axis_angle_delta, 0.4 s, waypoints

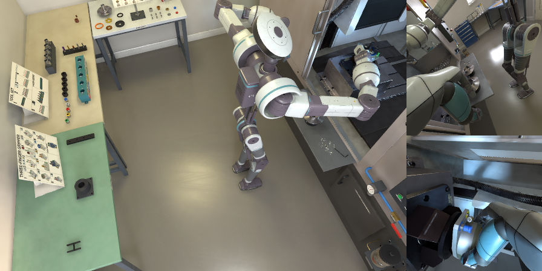R 876 162 304, 88 9 -46, -9 100 1, 85, tips 27 8 154, 32 112 155, 7 114 155. L 369 419 194, 1 1 -100, -6 100 1, 19, tips 22 -31 153, 24 -86 155, 9 -55 93. Base. Camera -615 -1071 1805, 11 52 -84, 96 -28 -5

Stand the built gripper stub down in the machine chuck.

right position: -0.2 -0.1 0.1; rotation: 0.95 -0.30 -0.03 0.3; gripper: 7.0; thumb: -0.3 3.0 -0.3; index: -0.2 -1.9 0.0; middle: -0.1 -0.9 -0.1
left position: -0.1 0.0 0.1; rotation: 0.11 -0.99 -0.06 0.1; gripper: 1.9; thumb: 0.0 0.0 0.0; index: -0.1 0.1 0.0; middle: -0.1 0.0 0.0
base: 0.0 0.0 0.0
